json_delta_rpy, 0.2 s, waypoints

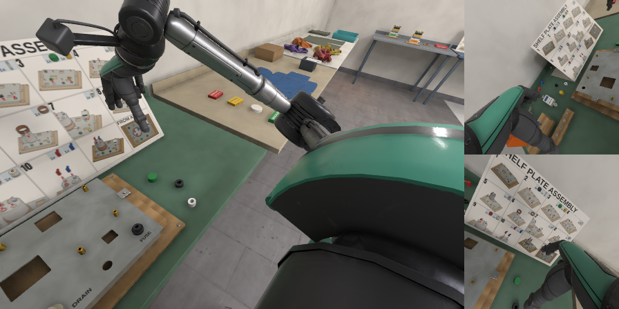R 501 -218 251, 0 0 -100, 100 0 0, 96, tips 15 -12 123, 23 106 124, 6 106 125, -10 40 67, -21 39 60. L 436 333 330, 0 0 -100, -94 34 0, 96, tips 15 12 123, 21 -106 124, 4 -106 125, -13 -107 122, -28 -104 102. Base. Head -50 37. Camera 116 -66 489, 43 -61 -67, -76 -64 11

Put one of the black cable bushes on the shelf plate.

{"right": {"position": {"x": -0.1, "y": -0.1, "z": 0.2}, "thumb": {"thumb_x": -0.1, "thumb_y": 0.3, "thumb_z": 0.1}, "index": {"index_x": -0.1, "index_y": 0.1, "index_z": 0.0}, "middle": {"middle_x": 0.1, "middle_y": 0.0, "middle_z": 0.0}, "ring": {"ring_x": -0.1, "ring_y": -0.8, "ring_z": 0.4}, "little": {"little_x": -0.7, "little_y": 0.5, "little_z": 0.9}}, "left": {"position": {"x": -0.4, "y": 0.6, "z": 0.3}}, "base": {"forward": 5.6, "left": 41.8, "turn_left": -11.6}}
